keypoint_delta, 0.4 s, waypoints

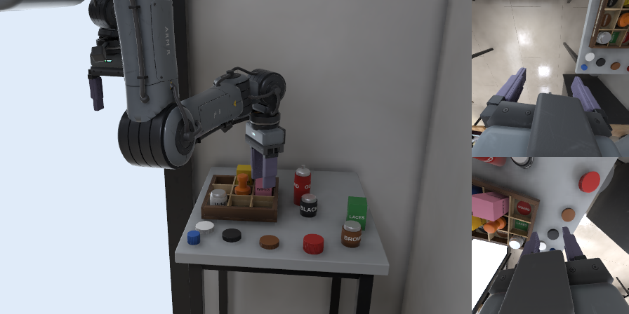R 61 415 968, 0 100 0, 39 0 -92, 48. L -270 267 1039, 0 100 0, 96 0 -28, 94. Base. Camera 555, 0 35 94, 100 0 0

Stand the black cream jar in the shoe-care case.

R620560585469501491530501509 L500500500 B500500500
